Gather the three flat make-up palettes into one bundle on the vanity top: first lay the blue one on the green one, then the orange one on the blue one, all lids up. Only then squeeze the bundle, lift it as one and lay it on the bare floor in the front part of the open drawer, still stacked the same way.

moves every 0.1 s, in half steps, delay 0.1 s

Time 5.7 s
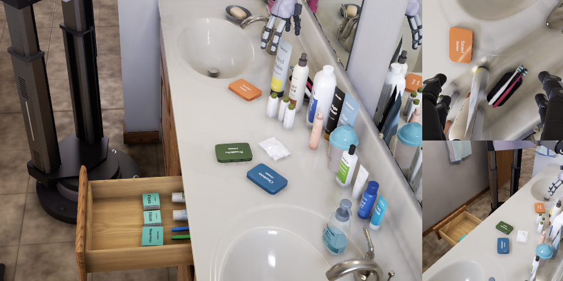C541 R568732650500600500561500580126t518426647i518574647m482574647r482426647e544671658

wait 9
R499500503
R485500512500506500500t500502501i500499501m500499501r500501501
R469500526500512500500t500508503i500488504m500488504r500512504
R447500542500520500500t500502500i500498500m500498500r500502500
R427500547500526500500t500504501i500493502m500493502r500507502
R410500527500530500500t500513503i500479504m500479504r500521504
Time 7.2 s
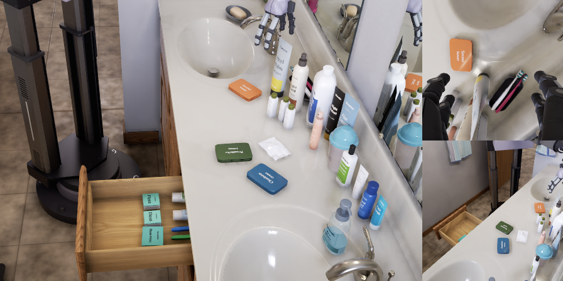C541 R562732655500600500567500574120t518431649i518567649m482567649r482433649e538671663

R400500499500534500500t500500499i500501499m500501499r500499499
R409500458500534500500t500507501i500490502m500490502r500510502
R420500424500534500500t500492496i500513495m500513495r500487495
R436500408501534502500
R442500402501534502500
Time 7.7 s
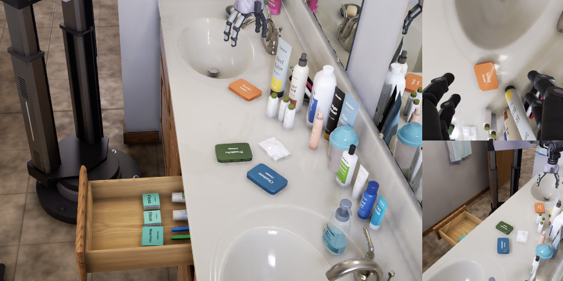C541 R538732650501600500586500551107t518437649i518560650m482560650r482440650e515671660

R447500398500534500500
R456500397500534500500t500499500
R466500391498534501500
R476500388498534501500
R486500386498534501500
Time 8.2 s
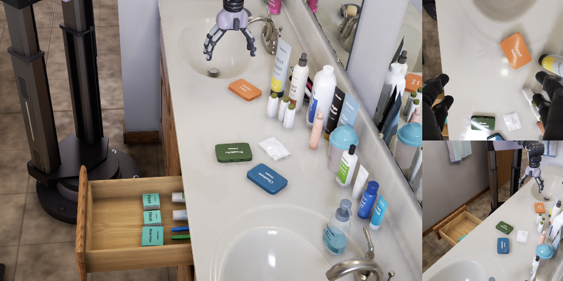C541 R525732623500600501598499521124t518430646i518570647m482570647r482430647e504671636

R497500389498532501500
R511500386498534501500
R521500389500534500500
R529500388500534500500
R536500392498534501500
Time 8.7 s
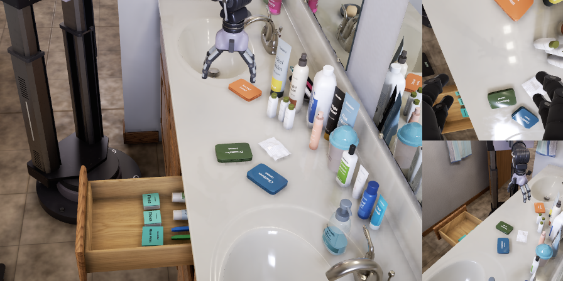C541 R526732589500600501599500486124t518430646i518570646m482570646r482430646e509671603

R544500396498534501500
R547500397500532500500
R550500396500534500500
R550500400500534500500
R552500399498534501500
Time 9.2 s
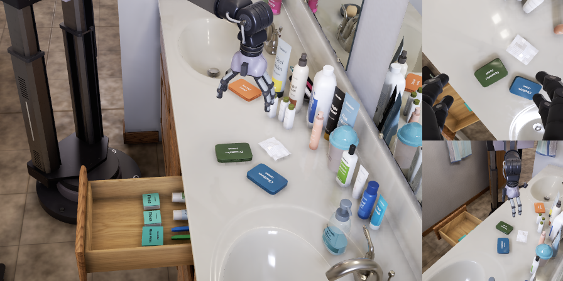C541 R537732564500600501591500459124t518430646i518570646m482570646r482430646e519671581

R552500399498532501500
R550500406500530500500
R547500416499528498500
R536500432499524498500
R524500453500516500500
